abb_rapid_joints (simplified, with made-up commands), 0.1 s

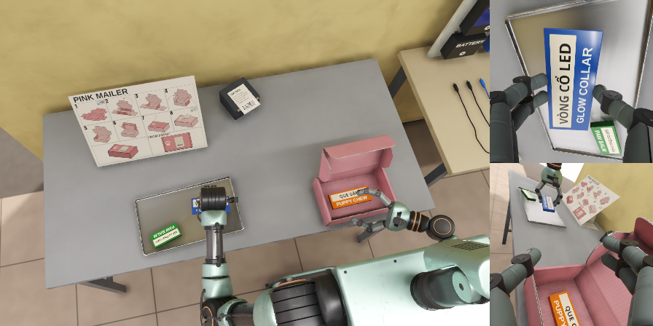R joints -41 12 131 83 -52 -22, 322 -69 1002, 51 83 -21, 78 -35 51, 72, tips 0 -45 146, 12 44 147, -12 44 147. L joints -1 31 107 26 -92 1, 456 384 882, 22 6 -97, -97 13 -21, 50, tips 0 33 145, 12 -35 146, -12 -34 147. Torso joints 788. Base. Camera 69 354 2185, 37 -8 -93, -20 -98 1
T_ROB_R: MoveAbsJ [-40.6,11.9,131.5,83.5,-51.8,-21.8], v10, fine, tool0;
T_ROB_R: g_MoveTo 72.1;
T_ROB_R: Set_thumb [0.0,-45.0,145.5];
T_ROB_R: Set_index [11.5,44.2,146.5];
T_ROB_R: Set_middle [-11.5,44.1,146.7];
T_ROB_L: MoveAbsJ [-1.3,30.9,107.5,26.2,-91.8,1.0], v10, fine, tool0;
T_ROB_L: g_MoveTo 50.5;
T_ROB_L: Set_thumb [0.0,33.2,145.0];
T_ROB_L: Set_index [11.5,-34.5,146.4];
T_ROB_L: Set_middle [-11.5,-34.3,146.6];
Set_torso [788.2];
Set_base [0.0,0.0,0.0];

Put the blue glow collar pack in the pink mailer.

T_ROB_R: g_MoveTo 72.3;
T_ROB_R: Set_thumb [0.0,-44.8,145.5];
T_ROB_R: Set_index [11.5,43.9,146.5];
T_ROB_R: Set_middle [-11.5,44.5,146.7];
T_ROB_L: MoveAbsJ [-6.0,24.9,116.6,20.7,-93.5,2.3], v400, fine, tool0;
T_ROB_L: g_MoveTo 36.1;
T_ROB_L: Set_thumb [0.0,19.8,142.2];
T_ROB_L: Set_index [11.5,-23.9,144.6];
T_ROB_L: Set_middle [-11.5,-22.8,144.6];
